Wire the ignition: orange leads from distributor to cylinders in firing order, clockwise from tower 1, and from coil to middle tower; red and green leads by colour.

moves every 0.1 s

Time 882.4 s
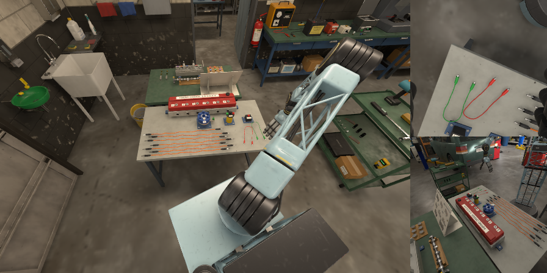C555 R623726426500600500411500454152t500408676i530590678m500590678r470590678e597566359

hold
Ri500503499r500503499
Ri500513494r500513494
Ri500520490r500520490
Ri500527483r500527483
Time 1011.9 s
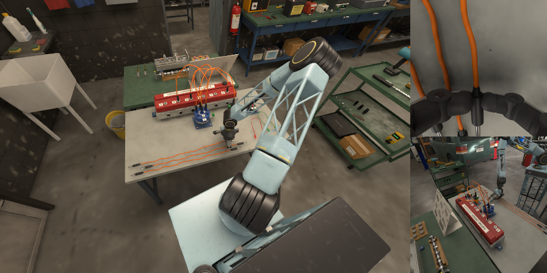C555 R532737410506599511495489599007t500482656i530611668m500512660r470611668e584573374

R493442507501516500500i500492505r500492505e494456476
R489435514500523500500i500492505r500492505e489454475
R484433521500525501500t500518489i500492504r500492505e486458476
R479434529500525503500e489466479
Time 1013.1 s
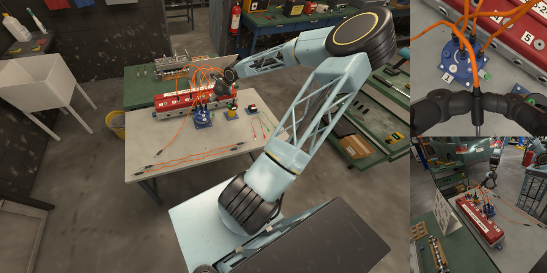C555 R507672454467586539568493573007t500482656i530595676m500512660r470597676e589548351

R475472560523503527500e523528508
R476479561524500528500e522538517
R477486559524499528500
R479496555524499527500e509552532
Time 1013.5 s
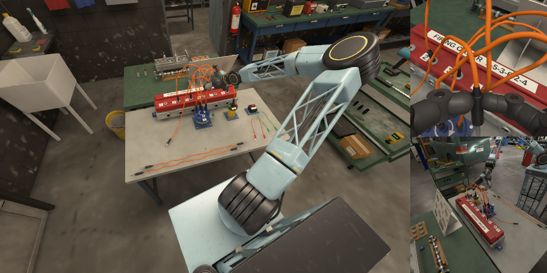C555 R497664478442554560570496571007t500482656i530595676m500512660r470597676e598563357

R480506551523499526500e496551538
R482518543522499525500t500519489m500469478r500499500e486553543
R484528536521500524500e481560545
R489539526517501520500e483565540
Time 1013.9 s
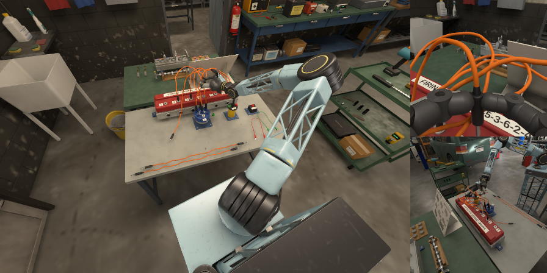C555 R490670495429515569570499572007t500482657i530595676m500512660r470595676e594584373

R493546517512501513500r500499500
R497545508
R499538503
R499525501501501501500
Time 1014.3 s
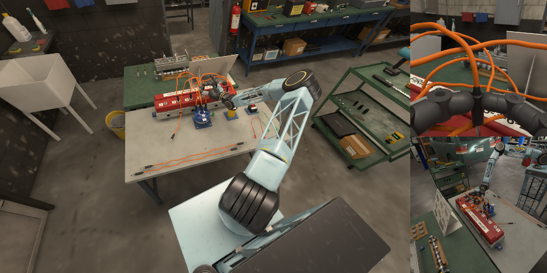C555 R488686498429504570570499571007t500483657i530595676m500512660r470594676e591604382

R499512500
R500504499
R501500499500500500500
hold
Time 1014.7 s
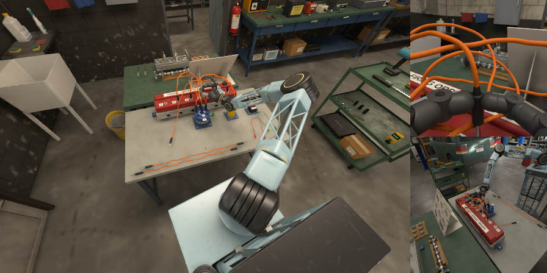C555 R488688498429503570570499571007t500483657i530595676m500513660r470594676e591607382

hold
R500499500
R500499500
R501501500499500501500
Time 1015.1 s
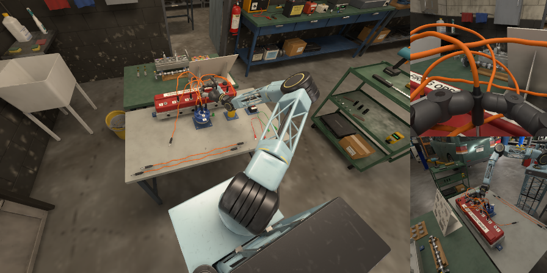C555 R488688498429504570570499571007t500483657i530595676m500513660r470594676e591607382

R501503499497500502500
R502504498496500503500
R502504497496500504500
R501505498496500503500
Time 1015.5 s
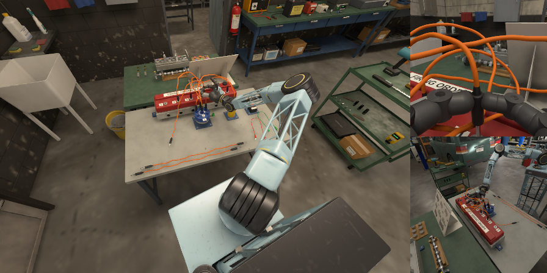C555 R489689497429504570570506571007t500483657i530595676m500513660r470594676e592608382

R500505500498500502500
R497506501
R497507501
R498507500
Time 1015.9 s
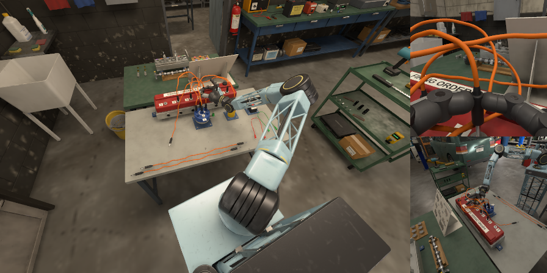C555 R489692498429504570570508571007t500483657i530595676m500513660r470594676e591610383

R499506500499500499500
R500506500496499496500
R500505500493499492500
R500504499491499490500
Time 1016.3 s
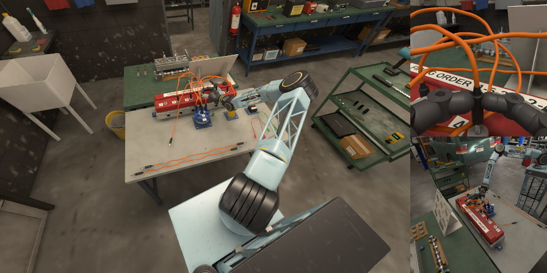C555 R488694498429514569570508571007t500483657i530595676m500513660r470594676e589606383

R500503499489499488500
R502504499489499489500e489471499
R503505499t500519488m500467476
R503506498498501499500
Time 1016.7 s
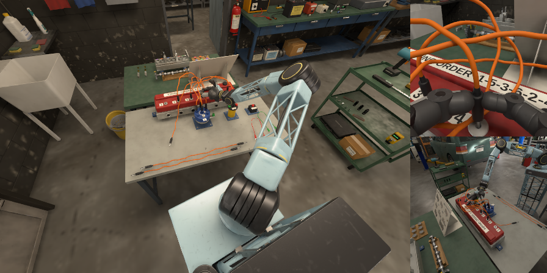C555 R489695498430528565569506572007t500483657i530595676m500513661r470594676e585596383

R503506498
hold
hold
hold
R501502500t500520488
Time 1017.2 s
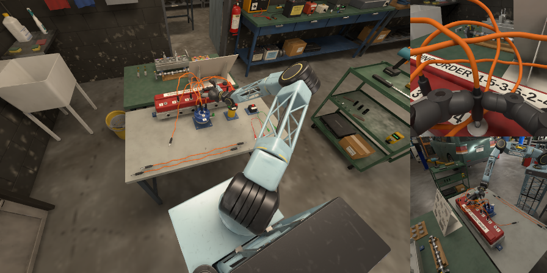C555 R488695498430527566570506571007t500483657i530595676m500513661r470593677e586597383

R501500500t500515491i500506497m500474482r500508496
R500499500t500504497i500517491m500491492r500510495
R501499500t500496500i500523487m500506498r500527484
R500495501t500494501i500519487m500509499r500519489
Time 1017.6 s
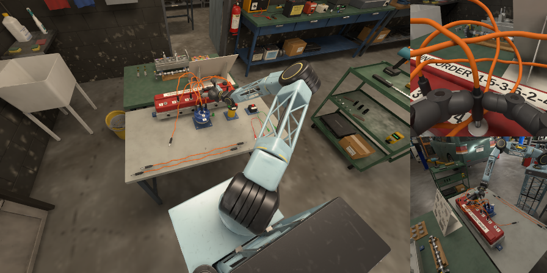C555 R488695498430528566570507571009t500482657i530611668m500514660r470605671e585596383

R498490502t500494501i500513490m500509500r500518487
R497488502t500495500i500505496m500505500r500511491
R498490501t500498500i500508493m500501500r500508494
R499494501i500504496
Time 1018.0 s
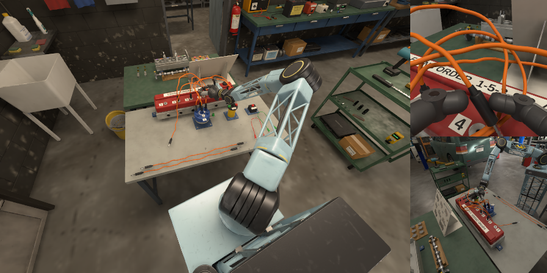C555 R488691498430528566570508571022t500476658i530623659m500522660r470625657e585593382

Rt500501500
Rm500499500
Rt500501500
hold
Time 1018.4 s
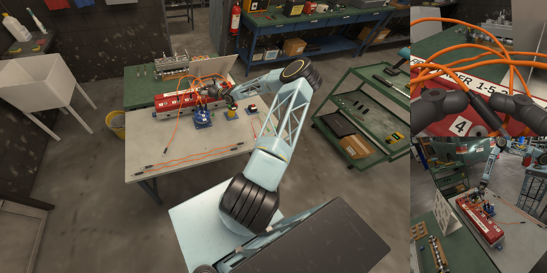C555 R488691499430528566570508571022t500476658i530624657m500522660r470624658e585593382

Rt500501500m500497499r500501499
Rt500507497i500495504m500489495r500498501
R501500500t500510495i500493506m500484492r500494505
R501503500i500492506r500491507
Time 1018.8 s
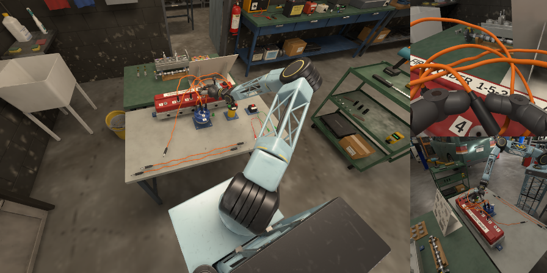C555 R488691499430528566570508571013t500479657i530621660m500516658r470618663e585593382

R501506500t500508497i500492506m500489495r500493505
R500508500t500507498i500492506r500495503
R500508500t500508497i500492505m500491497r500499501
R500508499t500508497i500492505
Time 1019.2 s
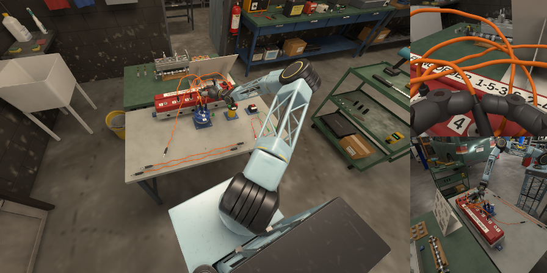C555 R488693499430528566570508571007t500482657i530611667m500513657r470606672e585595383

R500508499t500509496i500492505m500489496r500503498
R500508500i500492505
R499508500t500510495i500492504m500487494
R499510500t500512494i500491504m500484492r500501499
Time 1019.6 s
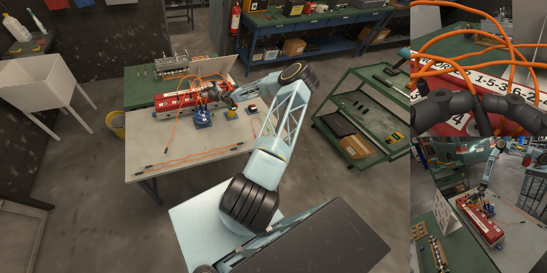C555 R488695499431528566570506571006t500483657i530601673m500513658r470606671e585597384

R499512500499500500500t500514492m500480489
R500512500t500516491i500496502m500477487
Rt500518489m500475484
Rt500520487m500472481
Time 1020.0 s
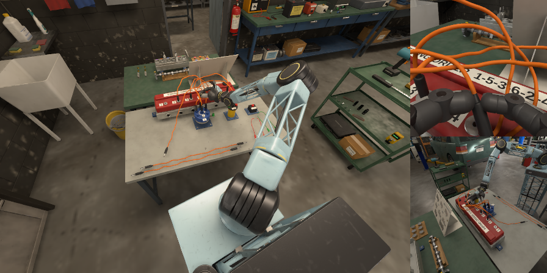C555 R488697499432529568571502571005t500484658i530595676m500512658r470604673e584597385

hold
Rt500520487
R499505500496499505500
R500499500497499506500
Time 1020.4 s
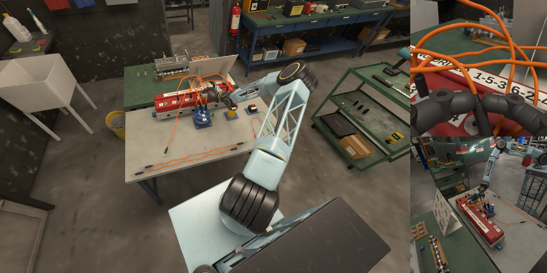C555 R488697499432529567571501571005t500484658i530595676m500513658r470604673e584597385

R500492500499499508500
R501482499503499510500
R501473497505499510500
R504464493504499506500t500518489i500499501m500473483
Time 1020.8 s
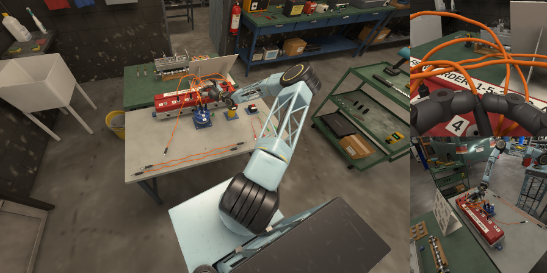C555 R489690498429520568570506571005t500484658i530595676m500513659r470603673e587598382

R506460488501499501500t500518488r500504497e514473483
R508461481496499495500t500515491i500498501m500477487r500503498e512457477
R511466476492499490500t500512493i500497501m500482490e505445473
R512470473489499487500i500498501m500482491e495436471
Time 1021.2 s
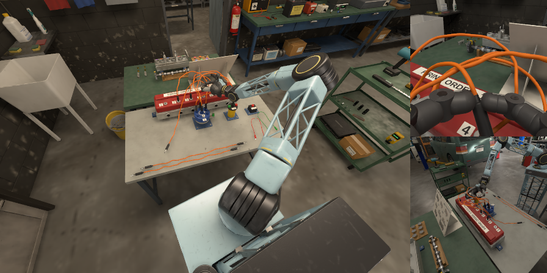C555 R492676491430526566570505572005t500484658i530593677m500513659r470602674e591582374

R513477468487499484500t500514491i500501500m500480488r500505497e490436470
R515483464486499483500t500517489m500476485e485437469
R517490465487499484500t500519488m500473482r500505497e478443473
R515497469488499486500t500520486i500501499m500471479
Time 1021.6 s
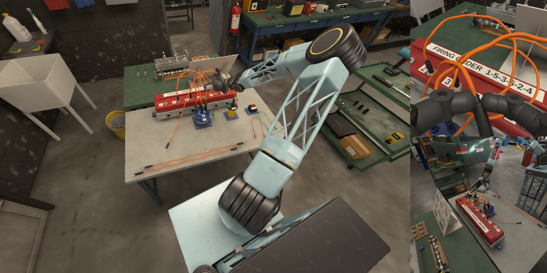C555 R498669478437551559570502572005t500484658i530594677m500513659r470606672e586558362

R513502472488499486500m500470479
R512502473489499486500t500520486
R511503472489499486500
R513506471489499487500
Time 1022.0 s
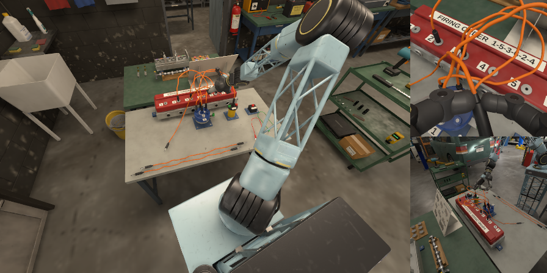C555 R504670467448569550569500572005t500484658i530594676m500512659r470607671e566539356

R514509471489498487500
R514510471489497486500e444477493
R512510473490496487500e452484495
R509511476491496488500
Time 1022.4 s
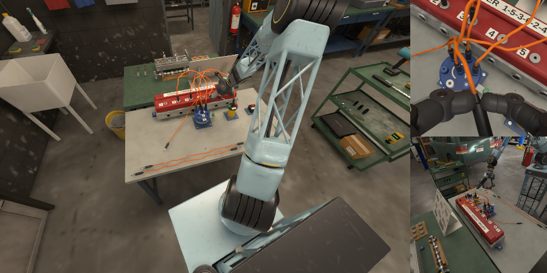C555 R509674455459583538567499575005t500484658i530594676m500512659r470607671e546530353

R509513479493495490500e461494501
R508513480493494490500e459496502
R509513481493494490500e457498503
R509515478493493489500e456500503
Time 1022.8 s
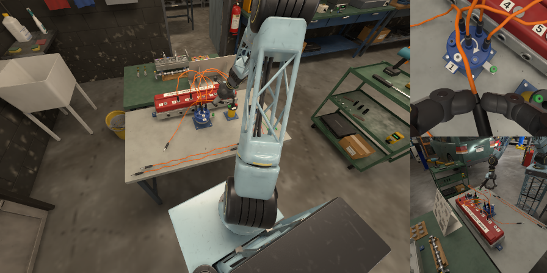C555 R513679447468590528561497579004t500485658i530594676m500512659r470607671e532528354

R514526468491488485500e456505508
R519540459490482482500e456512514
R521552457492476481500e454520521
R520558462495472482500e456527525
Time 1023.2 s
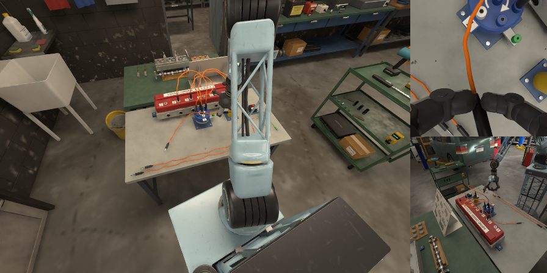C555 R520694432483598513541495591004t500485658i530595676m500512659r470607671e516532358

R517561467497469485500e475530529
R514562474499468488500e498532532
R512563481500469492500e517534535
R507562488501471494500e524537535
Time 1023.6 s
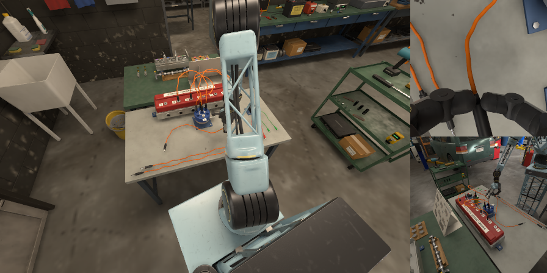C555 R526718422496600507499493600004t500485658i530594676m500512659r470607671e514544371

R502556493502477496500e520538532
R499548496502483498500e513535527
R499538498501490499500e511529521
R500529500
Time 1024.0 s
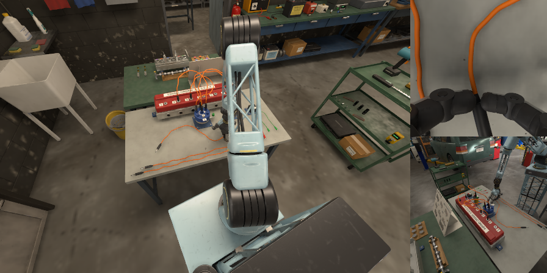C555 R527738419498600507473493596004t500485658i530594676m500512659r470607671e520558382

R500519500501499500500
R500512499t500517489i500498501m500474483r500499500
Rt500514492i500493503m500479488r500497502
R500503500499500500500t500512493i500494503m500482490r500498501
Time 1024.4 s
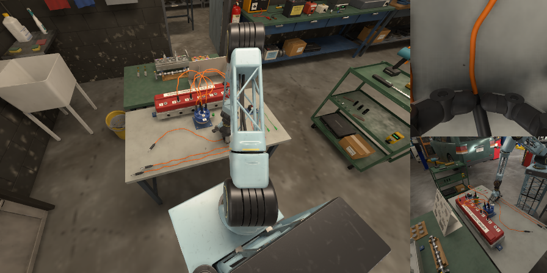C555 R527743420497600509472491595000t500487657i530596675m500510659r470606672e525562385

R499503500t500513493i500496502m500481488r500497501
Rt500514491i500498501m500478485r500501499
Rt500517489m500474481
Rt500518488i500499501m500472480
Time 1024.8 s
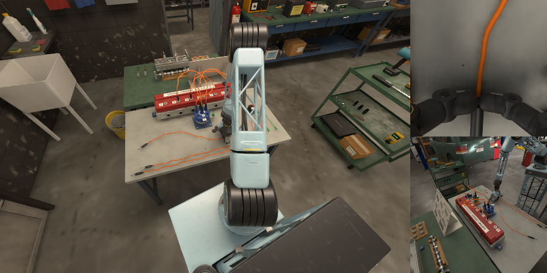C555 R527743420497599509472490595000t500487657i530595676m500510659r470601674e527562385

Rt500519487m500471478r500506496
Rm500470478
Rt500519487
hold
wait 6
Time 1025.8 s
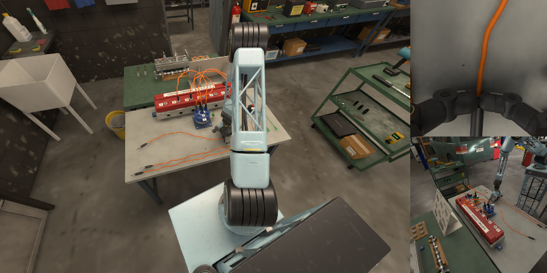C555 R527743420497599509472490595000t500488658i530595676m500510660r470602674e527562385

hold
hold
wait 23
R500500500500500500500
hold
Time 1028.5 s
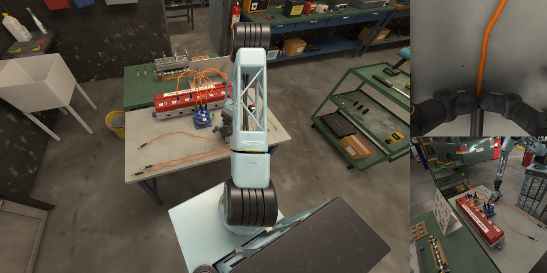C555 R527743420496599511472489595000t500488658i530595676m500510660r470602674e529562385

hold
hold
hold
hold
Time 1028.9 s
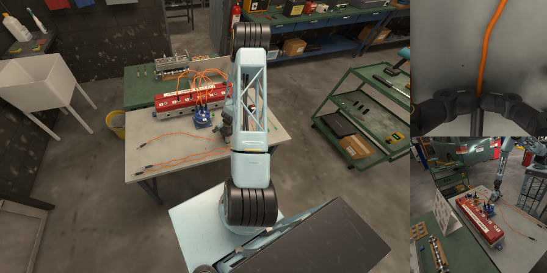C555 R527743420496599510472489595000t500488658i530595676m500510660r470602674e528562385

hold
hold
R500500500500500500500
hold
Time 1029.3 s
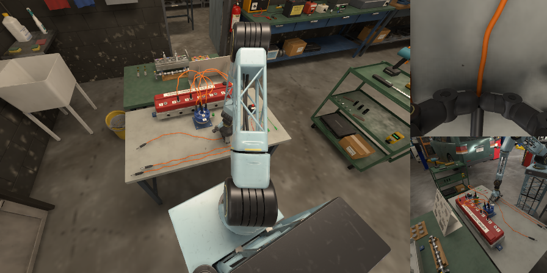C555 R527743420496599510472489595000t500488658i530595676m500510660r470602674e529562385

hold
hold
hold
Rt500518488i500501499m500472479r500509494
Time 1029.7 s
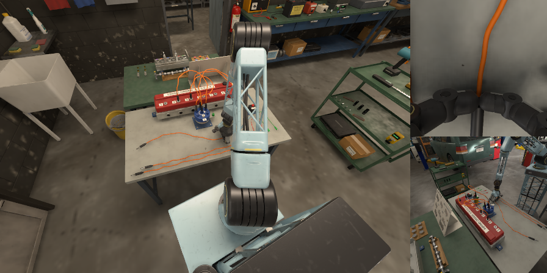C555 R527743420496599510472489595000t500488658i530595676m500510660r470602674e529562385

Rt500508494i500511494m500485489
Rt500494500i500525485m500502498r500515490
Rt500489502i500522486m500510500r500521484
Rt500488502i500516489m500512501
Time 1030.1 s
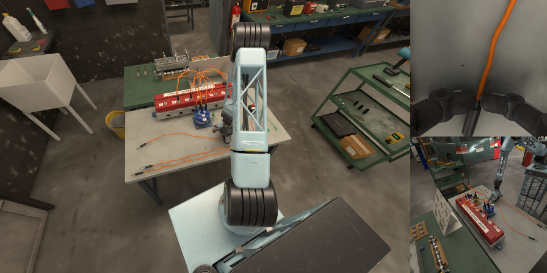C555 R527743420496599510472489595010t500482658i530618663m500515659r470618663e528562385

Rt500492500i500509492r500511491
Rt500497499m500504500
Rr500502498
Ri500501499m500499500
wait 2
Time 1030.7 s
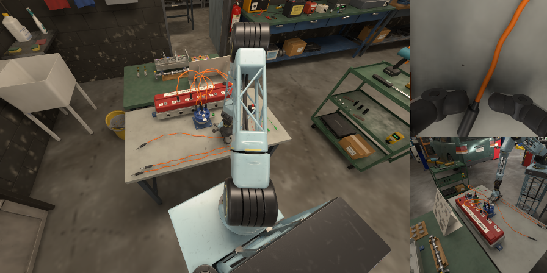C555 R527743420496599510472489595021t500477658i530625657m500521660r470625657e528562385

R500501499498500499500
R500498499498500498500
R499492500
R501485501
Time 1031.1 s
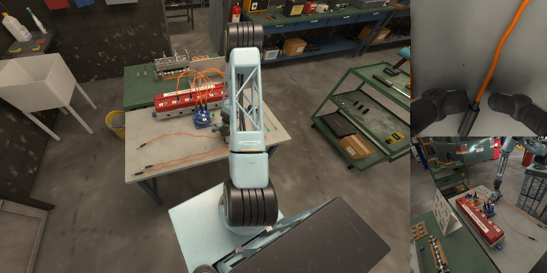C555 R527742419498600508472492595021t500477658i530625657m500521660r470625657e523561384

R502481501499500500500
R500483500
R499490500
R500497500
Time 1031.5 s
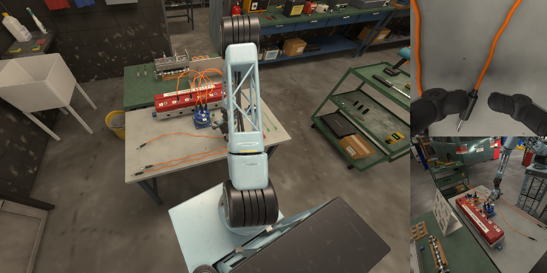C555 R527736420498600507472492596021t500477658i530625657m500521660r470625657e519557381

hold
hold
R504501500501506499500
R509502500502511497500
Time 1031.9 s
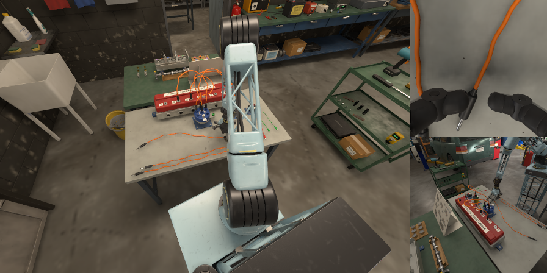C555 R528736420498600508474492596021t500477658i530625657m500521660r470625657e518557381

R512503500502514496500
R510504501502513496500
R506509500501509497500
R503515500
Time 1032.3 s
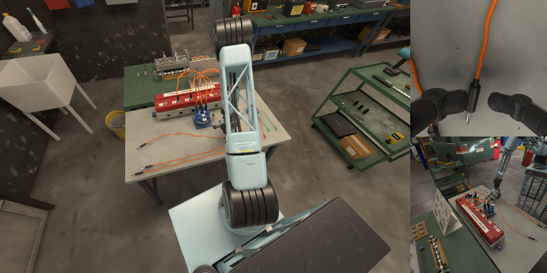C555 R532738420505599510490491599021t500477658i530625657m500521660r470625657e514559382

R499517499
R499514499
R499509499
R500506500
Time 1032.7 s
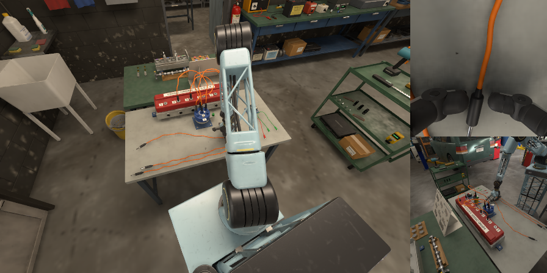C555 R531744420505599510491491599021t500477658i530625657m500521660r470625657e516563385

hold
hold
hold
Rt500502501m500496500
Rt500504501m500495500
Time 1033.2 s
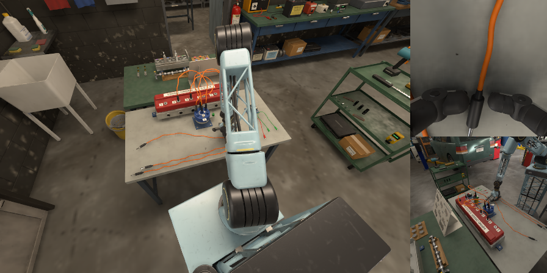C555 R532744420505599510491491599019t500477657i530625657m500520660r470625657e516564385

Rm500495500
Rt500503501m500495500
Rt500498501m500499500
Rt500505497i500497503m500488493r500496503
